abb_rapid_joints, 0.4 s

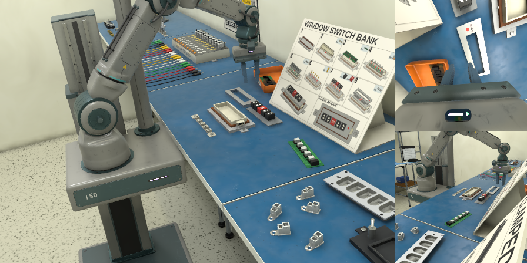R joints -97 36 15 83 -10 62 124, -103 553 64, 0 1 -100, -19 -98 -1, 32. Torso joints 401. Base. Camera 1250 28 601, -87 20 -45, 28 95 -12
MoveAbsJ [-96.7,35.7,14.7,83.4,-9.9,61.7,124.4], vmax, fine, tool0;
g_MoveTo 31.8;
Set_torso [400.7];
Set_base [0.0,0.0,0.0];

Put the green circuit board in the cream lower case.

MoveAbsJ [-87.6,28.0,14.6,96.2,-8.2,56.8,115.2], vmax, fine, tool0;
Set_base [-0.1,0.0,0.0];
